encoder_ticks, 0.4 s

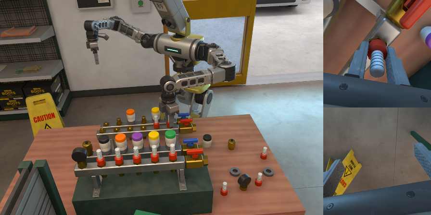R joints 17 104 1 108 -71 102 -121, 321 -440 1099, 0 0 -100, 65 76 0, 110. L joints 97 43 -96 82 -85 90 -169, 517 247 985, 0 0 -100, 46 89 0, 27. Torso joints 413. Base. Camera 1384 872 1759, -67 -51 -54, -58 81 -5
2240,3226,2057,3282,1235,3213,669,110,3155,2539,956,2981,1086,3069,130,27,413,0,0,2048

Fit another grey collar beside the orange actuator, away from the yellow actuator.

2241,3226,2056,3283,1234,3213,669,110,3154,2539,956,2981,1086,3069,115,37,413,0,0,2048
